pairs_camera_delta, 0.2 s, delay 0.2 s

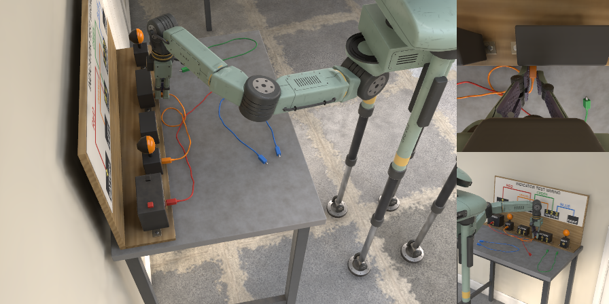R -216 -195 1541, -12 64 75, -17 -76 62, 13. Base. Camera 1963, -3 -63 -78

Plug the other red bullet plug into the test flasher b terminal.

position x=+2 y=+0 z=+0 rotation rx=-0.2 ry=+0.1 rz=-0.2 grip=+16 | base forward=+0 left=+0 turn_left=+0.0
